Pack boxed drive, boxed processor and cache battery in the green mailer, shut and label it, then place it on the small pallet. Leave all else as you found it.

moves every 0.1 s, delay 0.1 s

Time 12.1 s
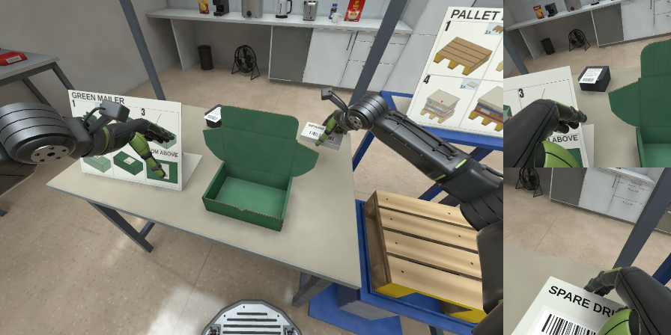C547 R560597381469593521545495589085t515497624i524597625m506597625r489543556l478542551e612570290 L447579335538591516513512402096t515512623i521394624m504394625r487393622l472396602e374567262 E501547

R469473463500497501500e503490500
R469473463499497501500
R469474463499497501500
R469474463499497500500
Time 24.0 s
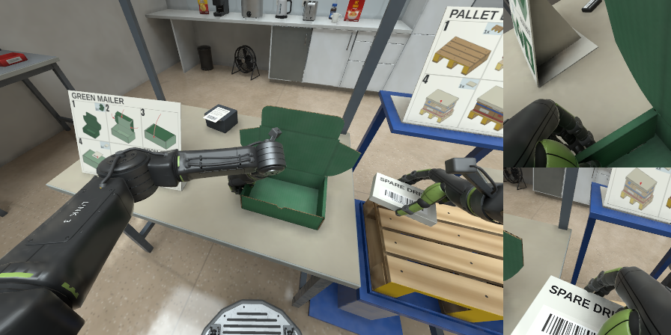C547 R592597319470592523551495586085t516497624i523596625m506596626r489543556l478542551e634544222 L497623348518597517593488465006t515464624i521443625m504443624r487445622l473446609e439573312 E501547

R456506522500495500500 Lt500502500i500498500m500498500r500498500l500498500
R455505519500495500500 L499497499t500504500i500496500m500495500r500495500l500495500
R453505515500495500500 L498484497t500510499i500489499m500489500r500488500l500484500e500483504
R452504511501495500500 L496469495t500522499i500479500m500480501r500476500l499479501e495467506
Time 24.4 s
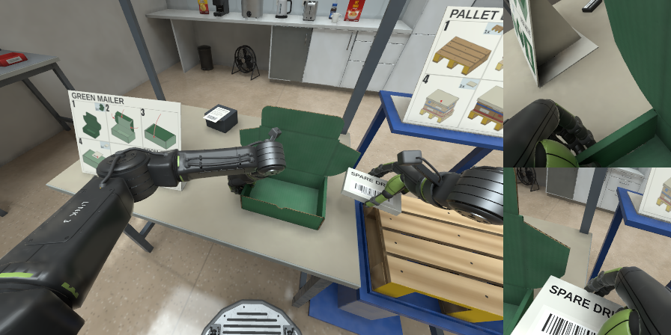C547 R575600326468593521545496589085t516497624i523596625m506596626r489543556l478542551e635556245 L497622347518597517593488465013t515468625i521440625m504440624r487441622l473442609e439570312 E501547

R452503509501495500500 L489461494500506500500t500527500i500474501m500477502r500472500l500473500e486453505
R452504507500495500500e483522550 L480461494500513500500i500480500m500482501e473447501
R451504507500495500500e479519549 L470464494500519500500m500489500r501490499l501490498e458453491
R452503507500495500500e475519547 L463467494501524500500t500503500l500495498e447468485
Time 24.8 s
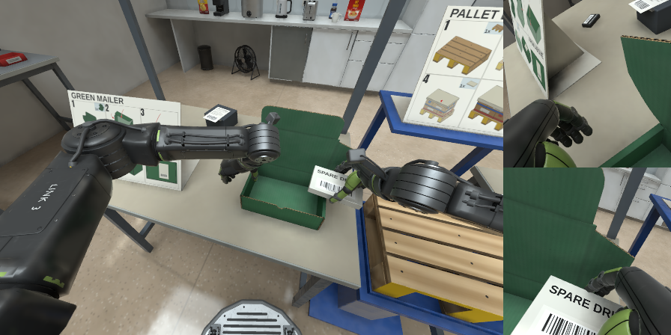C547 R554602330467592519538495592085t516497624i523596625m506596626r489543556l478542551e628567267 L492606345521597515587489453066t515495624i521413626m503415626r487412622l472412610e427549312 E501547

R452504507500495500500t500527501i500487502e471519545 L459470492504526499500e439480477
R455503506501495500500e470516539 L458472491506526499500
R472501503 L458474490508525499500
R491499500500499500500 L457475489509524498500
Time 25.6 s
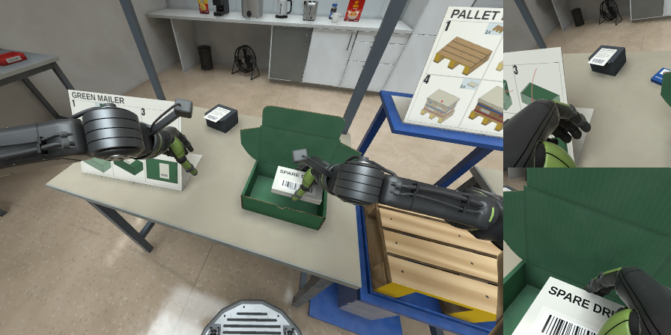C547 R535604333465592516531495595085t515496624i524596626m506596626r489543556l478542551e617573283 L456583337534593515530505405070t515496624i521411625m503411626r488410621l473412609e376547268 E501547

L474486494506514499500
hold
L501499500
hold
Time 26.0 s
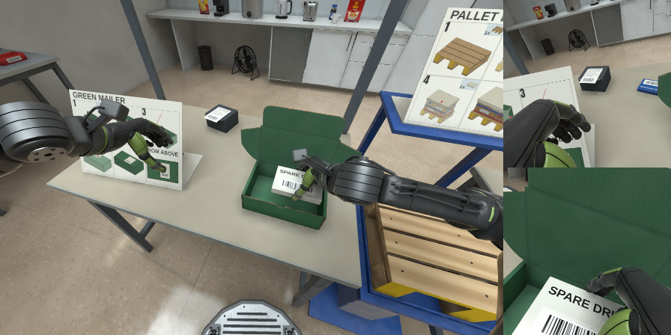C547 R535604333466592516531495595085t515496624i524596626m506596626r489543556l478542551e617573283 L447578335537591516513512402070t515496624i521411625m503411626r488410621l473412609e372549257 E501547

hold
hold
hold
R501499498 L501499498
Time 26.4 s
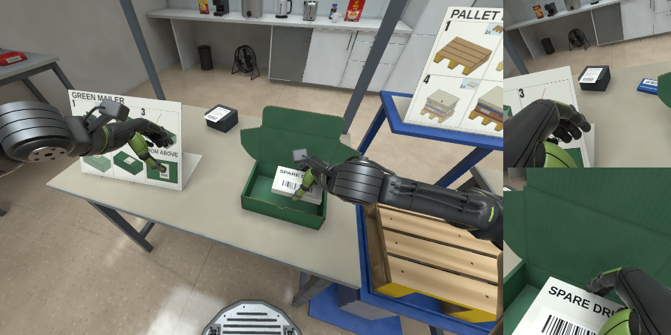C547 R535604333466592516531495595085t515496624i524596626m506596626r489543556l478542551e617573283 L447578335537591516513511402070t515496624i521411625m503411626r488410621l473412609e372549257 E501547

hold
L501499499
R501498499t502528500i499488501
hold
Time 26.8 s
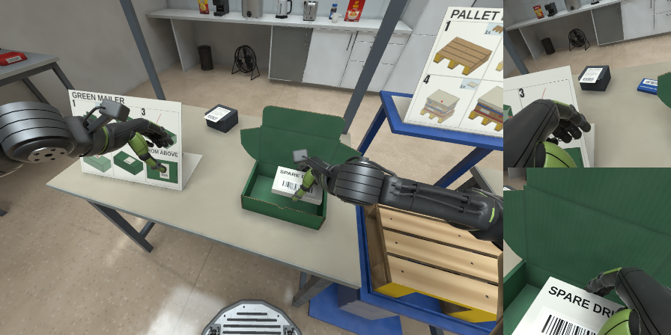C547 R535604333466592516531495595085t515497624i524596626m506596626r489543556l478542551e618573283 L447578335537591516513511402070t515496624i521411625m503411626r488410621l473412609e372549257 E501547

R497506505
R491520516
R488531518
R491536512
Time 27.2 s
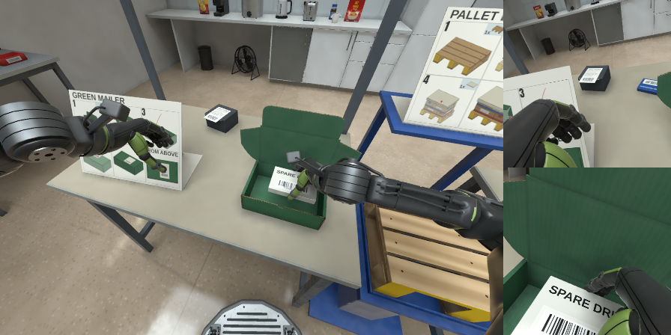C547 R531612338465592516531495595085t516497624i523596626m506596626r489543556l478542551e614578285 L447578335537591516513511402070t515496624i521411625m503411626r488410621l473412609e372549257 E501547

R495537505e493515499
R498535501
R499531500
R499525499
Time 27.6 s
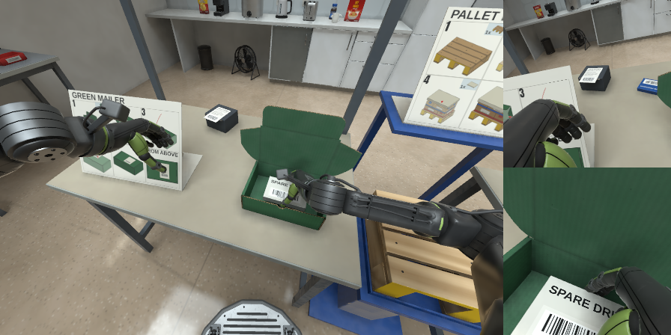C547 R529630341465592516532495595085t516497624i523596626m506596626r489543556l478542551e611585284 L447578335537591516513511402070t515496624i521411625m503411626r488410621l473412609e372549257 E501547

R500516499
R501506499
R501502498500500499500
hold
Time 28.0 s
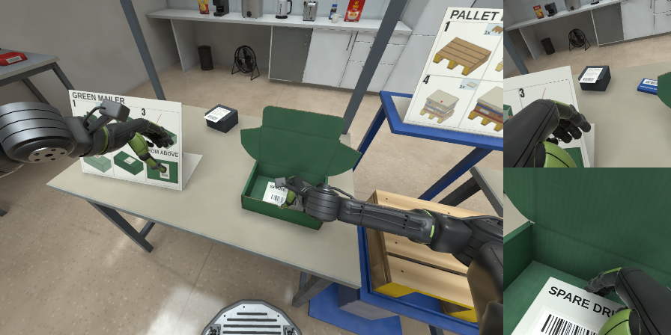C547 R530632341466592516531495595085t516497624i523596626m506596626r489543556l478542551e611587283 L447579335537591516513512402070t515496624i521411625m503411626r488410621l473412609e372549258 E501547

hold
R501502499t500514501i500494501m500493500
R501501499t499500500i500499500m500500501
R501500499t500498500i500502500m500502500
R501498499t500497500i500504500m500504500
Rt500493499i500508499m500509500r500499502l500499501
R501494499t499494499i500505499r501497503l501498505
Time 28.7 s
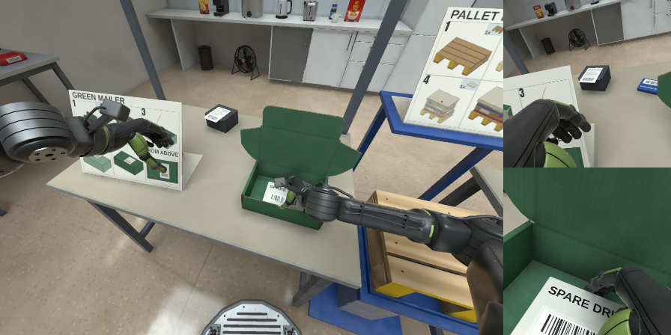C547 R530632341466593516532495595093t516493624i524600625m506600626r489543556l478541551e611587283 L447579335537591516513511402070t515496624i521411625m503411626r488410621l473412609e372549257 E501547

R501479498t499497499i500503499m500504499r500499505l501499504
R502464498t499500500r500499503l501498504e504483506
R503458497r500501504l501499504e505479507
R504457494r500501504l500500504e506480505
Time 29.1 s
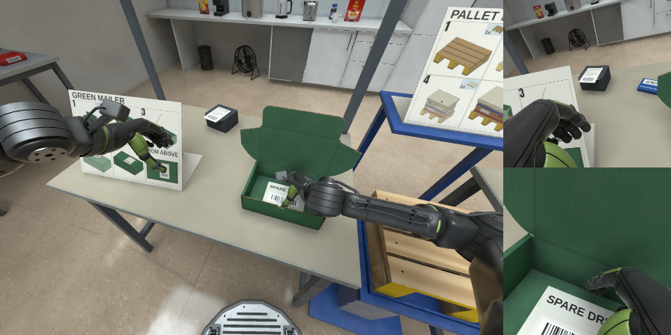C547 R530621340466593517532495595096t515488623i524605624m506605625r490541561l478539556e612581285 L447579335537591516513512402070t515496624i521411625m503411626r488410621l473412609e372549257 E501547

R508457487500500501500e508480500
R511455481r500500502e512478496
R507453480500498500500l501500501e509477499
R502452483501496500500r500499501e506477502
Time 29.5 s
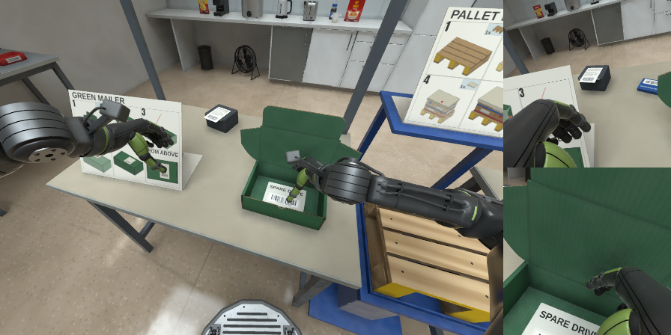C547 R534602334465592517531494595096t515488623i524605624m506605625r490542565l478539559e617572284 L447579335537591516513511402070t515496624i521411625m503411626r488410621l473412609e372549257 E501547

R506454485502494500500
R514457485502493500500r500499501
R529467486502493501500
R542479487502493501500
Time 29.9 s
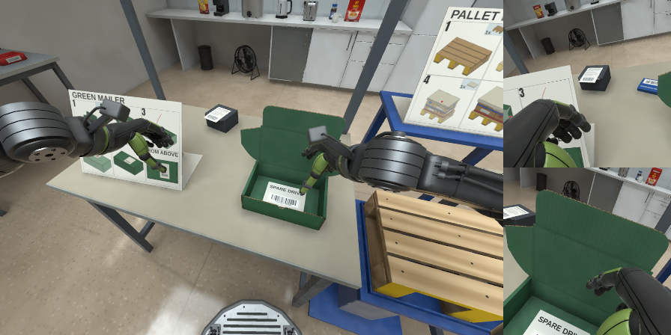C547 R538583327464592516522491597096t515488623i524605624m506606625r490541566l479539560e625562276 L447579335537591516513511402070t515496624i521411625m503411626r488410621l473412609e372549257 E501547

R549487487502494500500
R547490489502494500500
R529494494
hold
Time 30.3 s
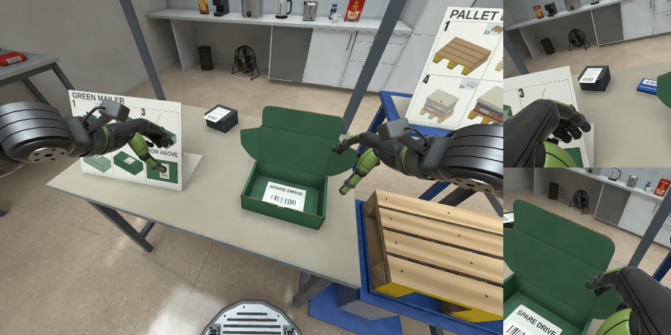C547 R557578323463591516514489598096t515488623i524605624m506606625r490540566l479539560e635555250 L447578335537591516513512402070t515496624i521411625m503411626r488410621l473412609e371549258 E501547

hold
R499500501
hold
hold
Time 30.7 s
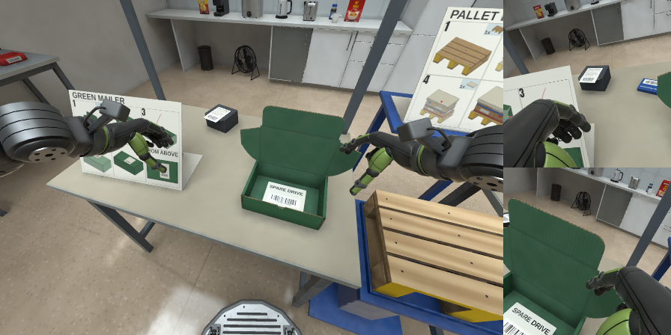C547 R558578323463591516514489598096t515488623i524605624m506606625r490540566l479539560e635555249 L447579335537591516513511402070t515496624i521411625m503411626r488410621l473412609e372549257 E501547

hold
R500499499
E504499
E520493
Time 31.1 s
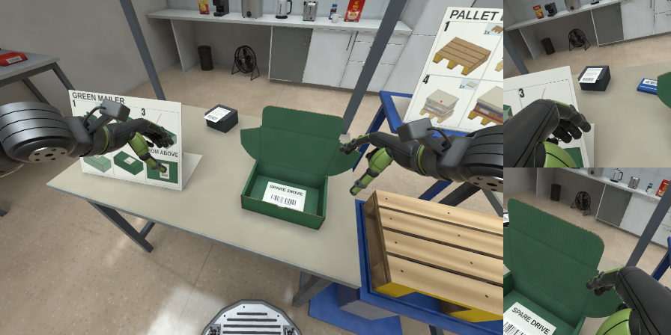C547 R558578323463591516514489598096t515488623i524605624m506606625r490540566l479539560e635555249 L448578336537591516513511402070t515496624i521411625m503411626r488410621l473412609e372549258 E501547

E549483
E582471
E612461
E633454
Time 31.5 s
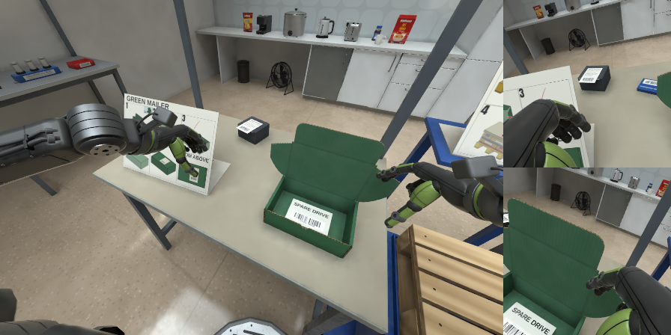C540 R588581295471591528548489587096t515488623i524605624m506606625r490540566l479539560e633558199 L489581347540591501477511403070t515496624i521411625m503411626r488410621l473412609e390551302 E522539

E643450
E641451
E626456
E600465
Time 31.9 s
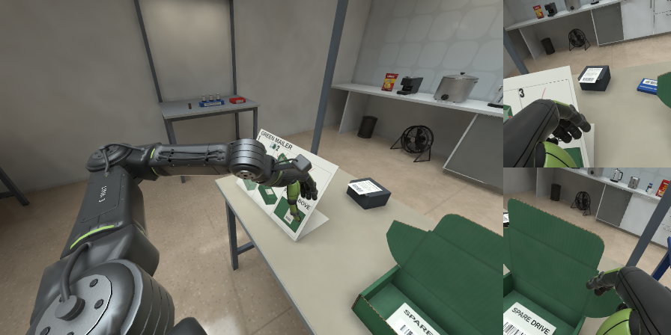C529 R609585241489591539586489550096t515488623i524605624m506606625r490540566l479539560e600562135 L551585336535591480431511429070t515496624i521411625m503411626r488410621l473412609e443555347 E553529

E566477
hold
hold
hold
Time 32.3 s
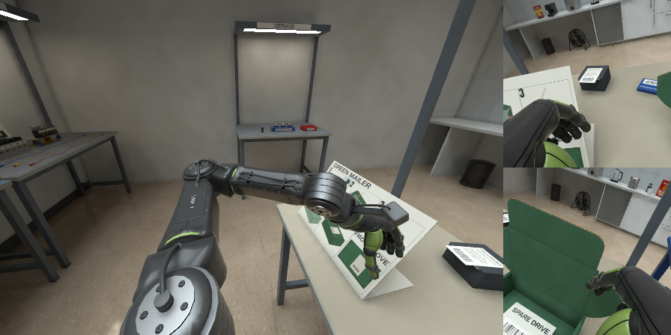C525 R610587217498591540595489530096t515488623i524605624m506606625r490540566l479539560e577564115 L574587322530591473417511446070t515496624i521411625m503411626r488410621l473412609e472557357 E566524

hold
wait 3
E498500
E484504
E458512
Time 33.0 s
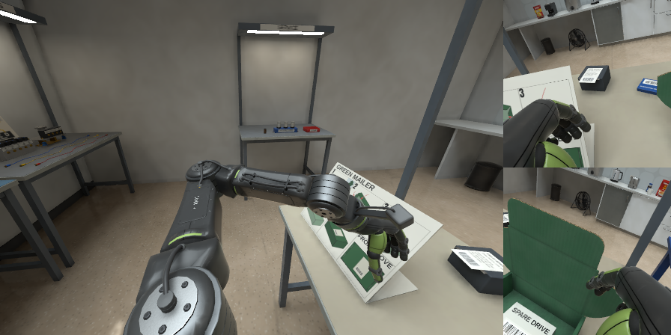C525 R610587218498591540594489531096t515488623i524605624m506606625r490540566l479539560e578564117 L573587323530591473417511445070t515496624i521411625m503411626r488410621l473412609e470557357 E565524

E425522
E394531
E371537
E358541
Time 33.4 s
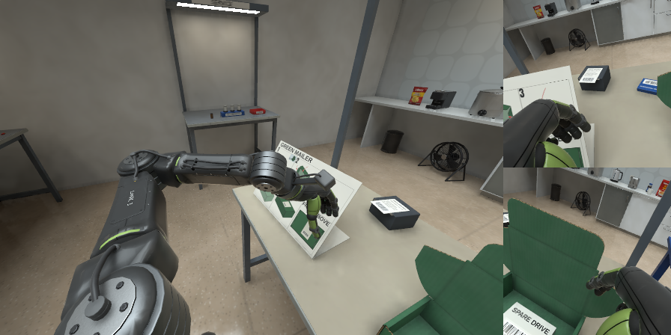C531 R605584261482591536575489565096t515488623i524605624m506606625r490540566l479539560e615561155 L530584343538591487445511417070t515496624i521411625m503411626r488410621l473412609e422555335 E542531

E357541
E369538
E392531
E424522
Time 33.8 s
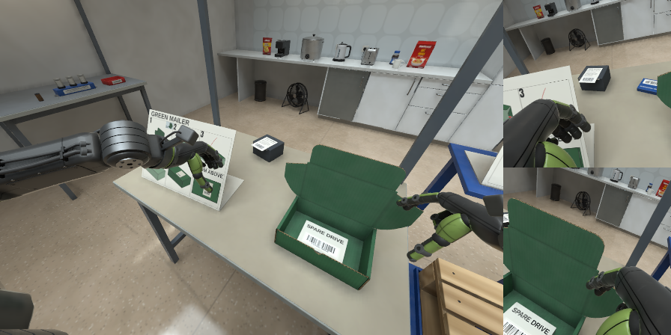C541 R570581313465591520527489596096t515488623i524605624m506606625r490540566l479539560e637557230 L462581341539591511500511401070t515496624i521411625m503411626r488410621l473412609e377551274 E509541

E457512
hold
hold
hold
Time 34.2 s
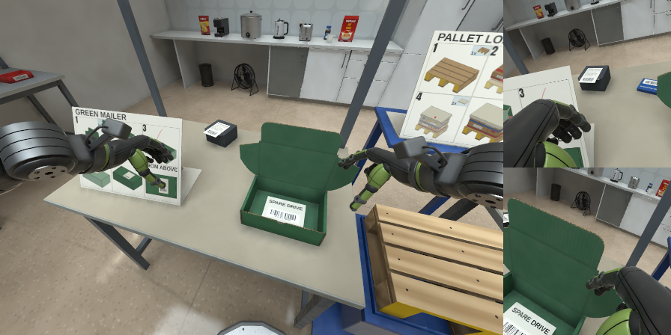C543 R557580323462591515512489599096t515488623i524605624m506606625r490540566l479539560e635557250 L446580334537591516514511402070t515496624i521411625m503411626r488410621l473412609e371550255 E500543

hold
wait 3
B499503499
B497508496
B495513493
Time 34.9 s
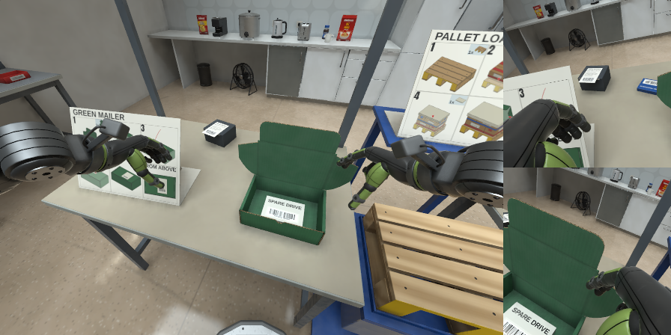C544 R556580323462591515512489599096t515488623i524605624m506606625r490540566l479539560e634557250 L446580334537592516515511402070t515496624i521411625m503411626r488410621l473412609e370550255 E500543

B493517491
L497499498500500499500 B491522489
B489527487
B487532484
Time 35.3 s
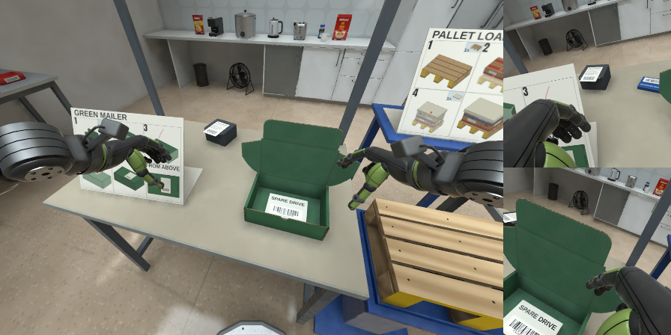C543 R556580323462591515512489599096t515488623i524605624m506606625r490540566l479539560e633557249 L446580334537591516515511402070t515496624i521411625m503411626r488410621l473412609e369550255 E500543

B486536482
B485540480
B483544478
B482548476
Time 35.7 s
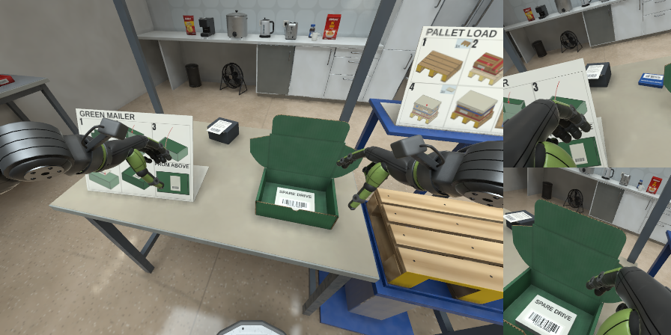C543 R556580323462591515512489599096t515488623i524605624m506606625r490540566l479539560e635557251 L446580334537591516515511402070t515496624i521411625m503411626r488410621l473412609e371550255 E500543

B481552474
B479555473
B478558471
B477560470
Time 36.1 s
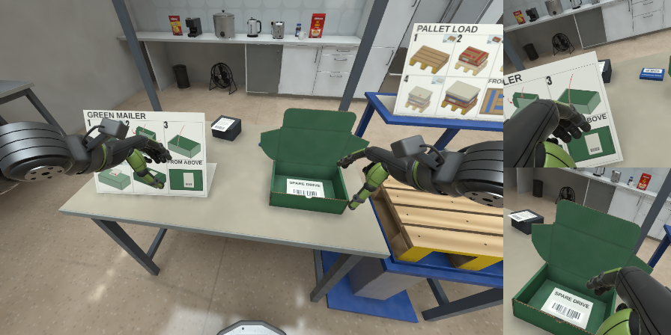C543 R556580323462591515512489599096t515488623i524605624m506606625r490540566l479539560e632557248 L446580334537591516515511402070t515496624i521411625m503411626r488410621l473412609e368550255 E500543

B477563469
B476564468
B475566467
B475567467
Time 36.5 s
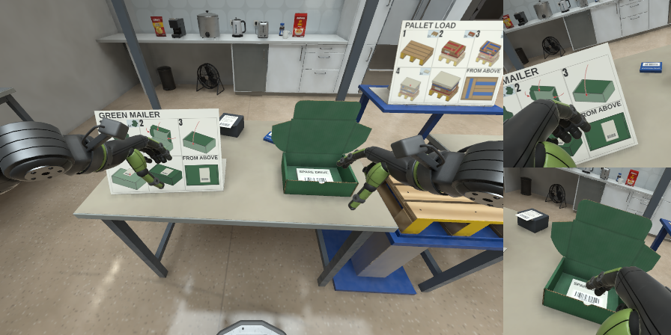C543 R557580323462591515512489599096t515488623i524605624m506606625r490540566l479539560e632557247 L446580334537591516515511402070t515496624i521411625m503411626r488410621l473412609e368550255 E500543

B475568466
B475569466
B474569466
B474568466
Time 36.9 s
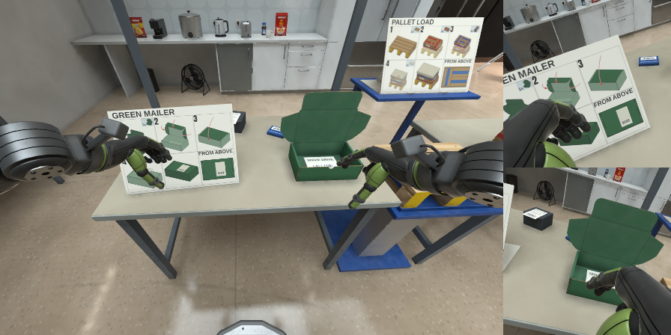C543 R557580323462591515512489599096t515488623i524605624m506606625r490540566l479539560e632557248 L446580334537591516515511402070t515496624i521411625m503411626r488410621l473412609e368550255 E500543

B475568466
B476567467
B476566467
L500500501 B476564468
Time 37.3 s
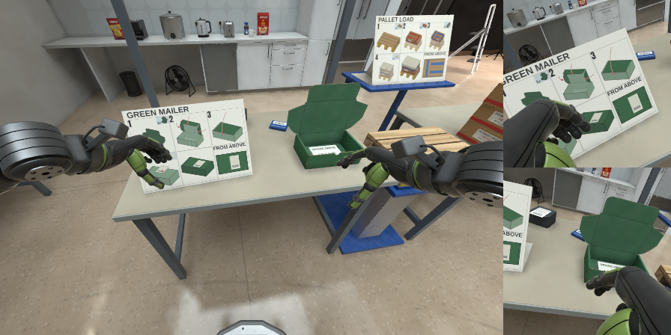C543 R557580323462591515512489599096t515488623i524605624m506606625r490540566l479539560e632557248 L446580334538591516515511402070t515496624i521411625m503411626r488410621l473412609e368550256 E500543

B477562469
B478559471
B478556472
B479553474
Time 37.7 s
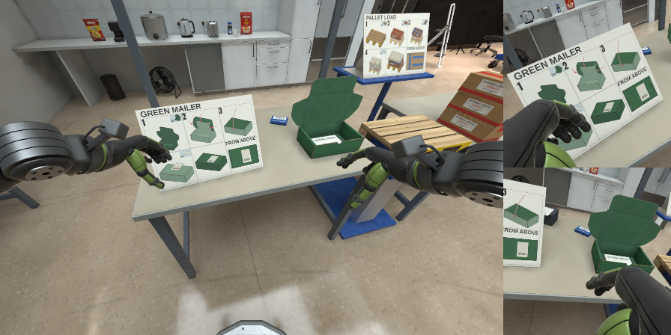C543 R557580323462591515512489599096t515488623i524605624m506606625r490540566l479539560e633557248 L446580334538591516515511402070t515496624i521411625m503411626r488410621l473412609e369550255 E500543

B481550475
B483546477
B484542479
B485538481
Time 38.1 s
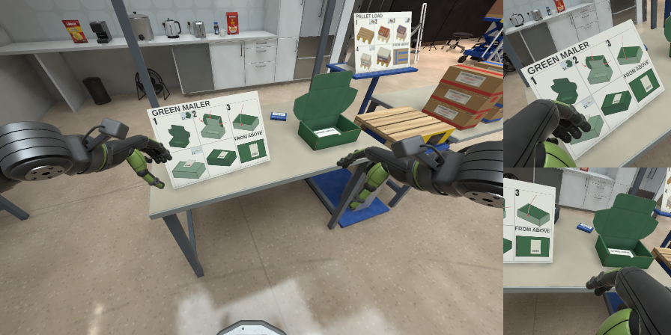C543 R557579323463591515512489599096t515488623i524605624m506606625r490540566l479539560e636557251 L446580334538591516515511402070t515496624i521411625m503411626r488410621l473412609e372550255 E500543

B487534483
B488530485
B490525487
B492520490
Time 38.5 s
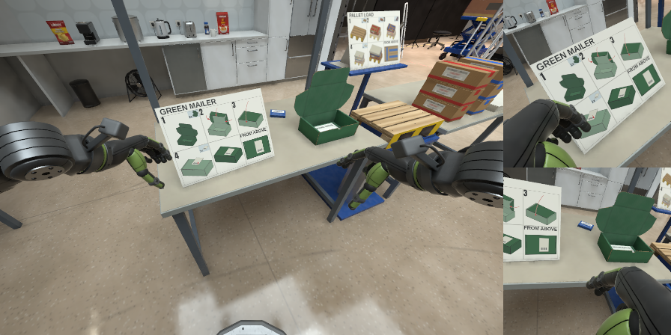C543 R557580323463591515512489599096t515488623i524605624m506606625r490540566l479539560e635557250 L446580334538591516515511402070t515496624i521411625m503411626r488410621l473412609e371550255 E500543

B494515492
B496511495
B498506497
hold
